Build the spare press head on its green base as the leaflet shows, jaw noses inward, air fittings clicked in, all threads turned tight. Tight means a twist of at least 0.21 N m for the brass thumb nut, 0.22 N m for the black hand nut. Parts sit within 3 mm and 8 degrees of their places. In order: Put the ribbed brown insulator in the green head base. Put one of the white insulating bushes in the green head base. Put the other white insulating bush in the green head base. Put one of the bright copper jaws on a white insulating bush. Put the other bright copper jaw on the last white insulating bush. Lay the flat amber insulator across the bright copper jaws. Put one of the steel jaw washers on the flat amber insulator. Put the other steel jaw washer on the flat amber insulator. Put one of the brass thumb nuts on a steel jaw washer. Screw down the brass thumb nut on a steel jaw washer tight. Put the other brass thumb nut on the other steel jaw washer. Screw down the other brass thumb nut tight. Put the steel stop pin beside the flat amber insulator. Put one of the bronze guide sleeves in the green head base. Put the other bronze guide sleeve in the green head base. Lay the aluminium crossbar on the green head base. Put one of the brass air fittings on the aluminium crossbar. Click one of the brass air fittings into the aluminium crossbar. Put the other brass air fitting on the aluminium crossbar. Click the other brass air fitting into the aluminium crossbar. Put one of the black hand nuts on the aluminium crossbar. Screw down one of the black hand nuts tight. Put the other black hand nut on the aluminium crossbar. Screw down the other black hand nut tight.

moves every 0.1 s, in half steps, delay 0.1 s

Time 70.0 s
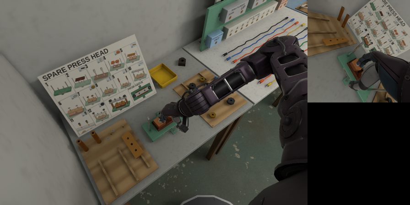C554 R505663336508600496414509549050t512508604i520570605m505570605r492534556l483533550e581593351

R465516427498446490500
R453518443498446490500
R443518456498444490500
R432518472499444489500
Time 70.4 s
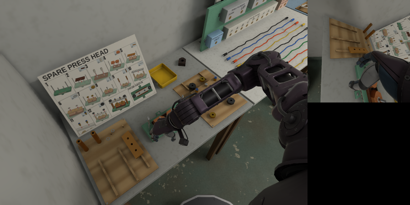C554 R498667322516599499402516513050t512508604i520570605m505570605r492534556l483533550e574603349

R422516485500444490500
R412516500502446488500
R407516509503446490500
R405516512504446493500
